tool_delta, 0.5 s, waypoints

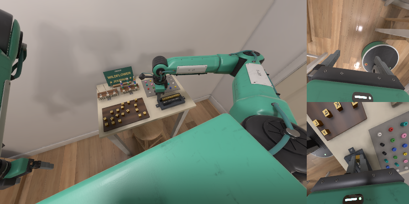R 32 485 409, 1 100 0, -7 0 100, 13. L -503 526 15, 0 100 0, 91 0 41, 110. Base. Head -24 53. Camera 559, 0 80 60, 100 0 0

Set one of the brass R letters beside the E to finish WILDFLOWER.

R483502511500501468487 L500500500500500500500 B500500500
